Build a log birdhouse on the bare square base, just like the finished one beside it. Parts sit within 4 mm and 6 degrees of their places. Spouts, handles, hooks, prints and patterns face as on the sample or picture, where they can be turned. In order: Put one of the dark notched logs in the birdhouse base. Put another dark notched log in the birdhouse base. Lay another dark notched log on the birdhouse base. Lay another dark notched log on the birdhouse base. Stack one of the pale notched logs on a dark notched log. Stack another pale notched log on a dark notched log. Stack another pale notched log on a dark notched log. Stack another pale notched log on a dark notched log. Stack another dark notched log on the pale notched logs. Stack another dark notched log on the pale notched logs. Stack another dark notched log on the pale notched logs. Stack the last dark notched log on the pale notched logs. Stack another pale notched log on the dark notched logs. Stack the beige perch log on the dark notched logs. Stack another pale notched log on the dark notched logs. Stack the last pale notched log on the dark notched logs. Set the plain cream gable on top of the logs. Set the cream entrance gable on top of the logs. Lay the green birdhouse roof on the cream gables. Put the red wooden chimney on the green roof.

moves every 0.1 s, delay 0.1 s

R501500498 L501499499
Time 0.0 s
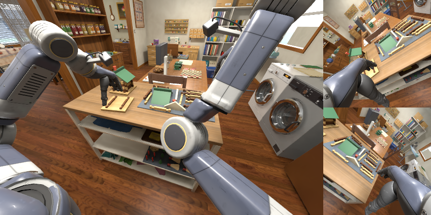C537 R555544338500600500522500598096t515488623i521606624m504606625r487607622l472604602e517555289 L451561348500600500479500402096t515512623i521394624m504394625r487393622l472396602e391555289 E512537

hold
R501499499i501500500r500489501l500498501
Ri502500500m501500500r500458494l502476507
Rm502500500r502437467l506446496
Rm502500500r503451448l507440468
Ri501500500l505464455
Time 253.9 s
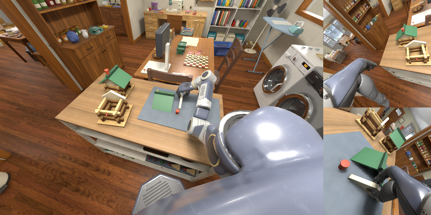C552 R541644389498598520402494520011t515534624i524560626m506560625r490541563l479539557e548619309 L384555288500600500547500412096t515512623i521394624m504394625r487393622l472396602e375557212 E472551

R500479499t501516495i499490497r500500497
R499467499l500500498e497491511
R497457499500502501500r500500497l500500498e495489513
R494453497500506501500
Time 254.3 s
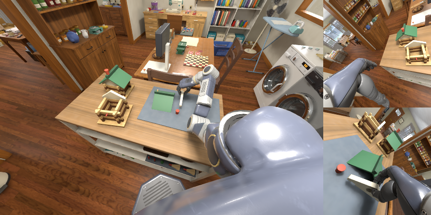C552 R541636389498598520402493520011t515533624i524559626m507559626r490541560l479539555e547617312 L384555288500600500547500412096t515512623i521394624m504394625r487393622l472396602e375557212 E472551

R490453495500509500500i498492497r500501497l500501498
R485455494500512500500
R479460492500514500500
R473465490500514500500r499501499l500501499
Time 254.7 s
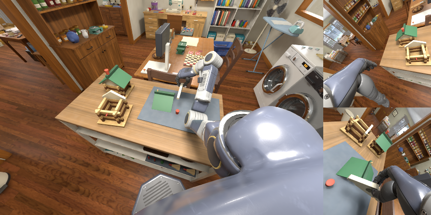C552 R535613387500598521407493536011t515533624i524559626m507559626r490541557l479540552e544613316 L384555288500600500547500412096t515512623i521394624m504394625r487393622l472396602e375557212 E472551

R469472488500514500500
R465478486499515500500
R461485485499515500500
R456491484500516500500
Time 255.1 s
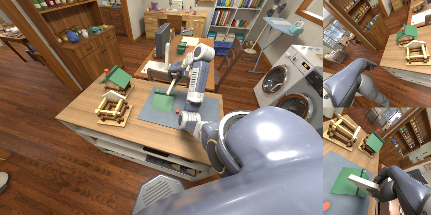C552 R521602382505598519417493555011t515533624i524559626m507559626r490542557l478541551e536613316 L384555288500600500547500412096t515512623i521394624m504394625r487393622l472396602e375557212 E472551

R453496482500517500500
R451498481500517500500
R451499482500517500500
R451499482500517500500
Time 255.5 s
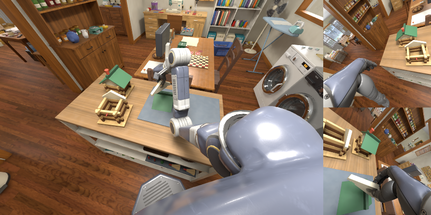C552 R503601376510598518431494572011t515533624i524559626m507559626r490542557l478541551e526616310 L384555288500600500547500412096t515512623i521394624m504394625r487393622l472396602e375557212 E472551

R451500482500517500500
R451500482500517501500
R451499482500517501500
R451499482500518500500
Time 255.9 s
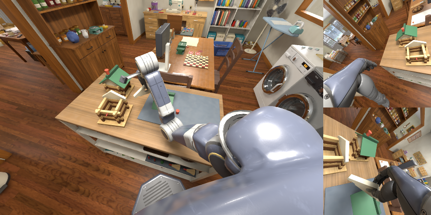C552 R478601367514598514455493589011t515533624i524559626m507559626r490542557l478541551e516615306 L384555288500600500547500412096t515512623i521394624m504394625r487393622l472396602e376557212 E472551

R451499482500518500500
R452499481500517500500
R452500482500517500500
R452500482500517501500
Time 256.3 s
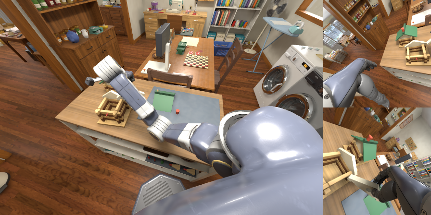C552 R456601359518598510480494598011t515533624i524559626m507559626r490542557l478541551e502608303 L384555288500600500547500412096t515512623i521394624m504394625r487393622l472396602e376557212 E472551

R452499482500517501500
R452499482501516500500
R454502483501514500500
R456507484500510501500
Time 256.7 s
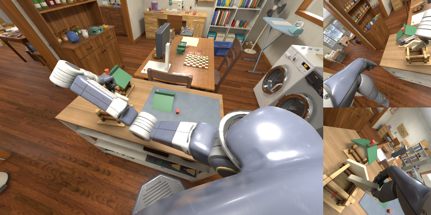C552 R434601352520598506505493600011t515533624i524559626m507559626r490542557l478541551e487594298 L385555288500600500547500412096t515512623i521394624m504394625r487393622l472396602e376557212 E472551

R466513487500506501500
R480521491
R492522496
R499516499499500501500
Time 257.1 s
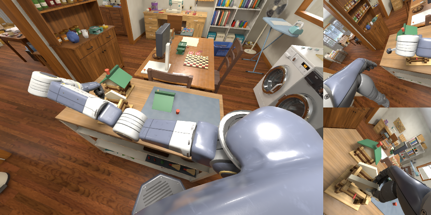C552 R420608347521598504513493599011t515533624i524559626m507559626r490542557l478541551e478581293 L385555289500600500547500412096t515512623i521394624m504394625r487393622l472396602e376557213 E472551

R502509499t503517495m499491496r500501499l500501499
hold
hold
hold
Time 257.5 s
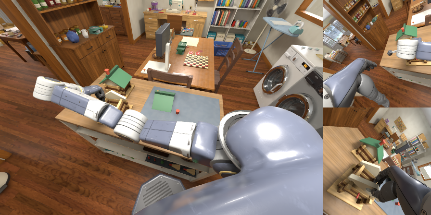C552 R420611347520598503514494599011t516533625i524559626m507559626r490543556l478542551e478583292 L385555288500600500547500412096t515512623i521394624m504394625r487393622l472396602e376557213 E472551

hold
hold
hold
R503499500
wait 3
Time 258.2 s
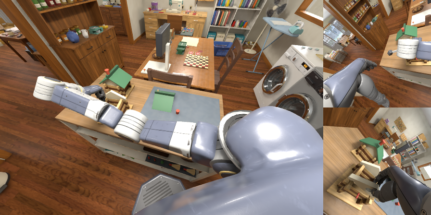C552 R420611347520598503513494599011t516533625i524559626m507559626r490543556l478542551e479583292 L385555288500600500547500412096t515512623i521394624m504394625r487393622l472396602e376557213 E472551

hold
Rt501517494m499492496
hold
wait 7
R503502500499499501500
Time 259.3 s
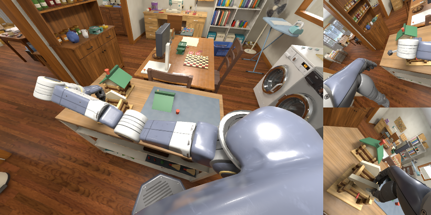C552 R420611347520598503513494599011t515533625i523559626m506559625r490543556l478542551e479583292 L385555288500600500547500412096t515512623i521394624m504394625r487393622l472396602e376557213 E472551

R504506500497498501500
R504509500497498501500
R503509500
R502509499
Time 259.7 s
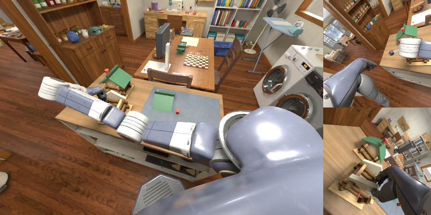C552 R421614347519598501511497599011t515533625i523559626m506559625r490543556l478542551e480585293 L385555288500600500547500412096t515512623i521394624m504394625r487393622l472396602e376557213 E472551

R501507499
R501506499
R502504499t500517494i499492497
hold
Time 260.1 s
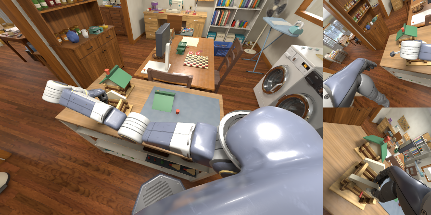C552 R421617347518598501511497599011t515533625i523559626m506559625r490543556l478542551e480587293 L385555288500600500547500412096t515512623i521394624m504394625r487393622l472396602e376557213 E472551

R502500500
hold
hold
R502500499t501513496i499494498m500494497
Rt500504499i500498499m500498499
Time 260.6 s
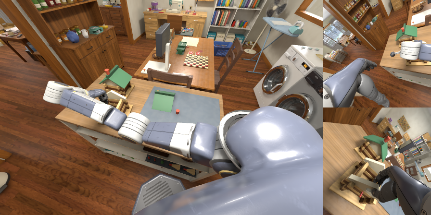C552 R421618347518598501511497599011t515533624i524559625m506559625r490543556l478542551e480587293 L385555288500600500547500412096t515512623i521394624m504394625r487393622l472396602e376557213 E472551

Rt500499500i500501500m500501500
Rt500498500i500502500m500502500
Rt500497500i500503500m500503500
Rt500496500i500504500m500504500
Rt500494500i500507500m500507500r500498504l501498503
